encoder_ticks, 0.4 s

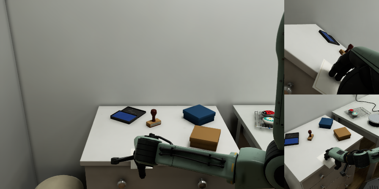R joints -25 -12 98 -54 -67 78, 501 20 5, 25 -21 -95, 74 -59 32, 67, tips 19 13 149, 27 99 150, 6 101 151, -16 99 145. Torso joints 674. Camera -179 562 630, 72 -58 -38, -63 -78 -1
1759,1911,3165,1432,1289,2931,67,19,13,149,27,99,150,6,101,151,-16,99,145,674

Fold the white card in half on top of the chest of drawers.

1764,1910,3170,1442,1290,2924,64,20,14,149,27,99,150,5,95,149,-16,99,145,674
